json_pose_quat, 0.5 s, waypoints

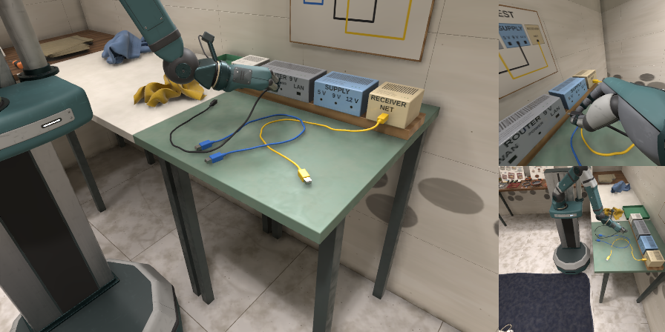R 342 559 105, -14 81 -56, 97 23 9, 1, tips 16 35 125, 16 58 125, 7 44 65. Base. Camera 865 -57 417, -59 58 -56, 73 68 -7
{"arm": {"position": [0.342, 0.559, 0.105], "rotation": [0.340, -0.531, -0.707, -0.320], "gripper": 0.001, "thumb": [0.016, 0.035, 0.125], "index": [0.016, 0.058, 0.125], "middle": [0.007, 0.044, 0.065]}, "base": [0.000, 0.000, 0.000]}

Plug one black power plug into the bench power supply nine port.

{"arm": {"position": [0.341, 0.560, 0.104], "gripper": 0.000, "thumb": [0.016, 0.041, 0.122], "index": [0.016, 0.052, 0.124], "middle": [0.007, 0.044, 0.064]}, "base": [0.088, 0.000, 0.005]}
